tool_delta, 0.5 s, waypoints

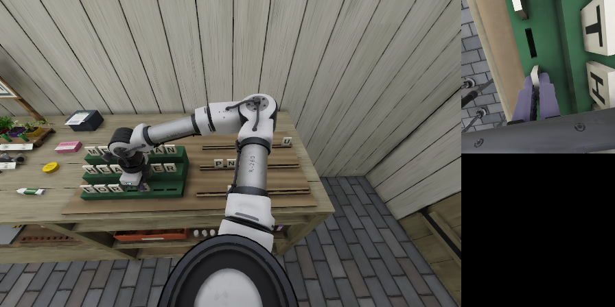R -330 520 311, -20 98 -2, -4 1 100, 6. Base. Camera 596, 0 74 67, 100 0 0

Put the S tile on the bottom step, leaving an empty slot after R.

R500500500500500500520
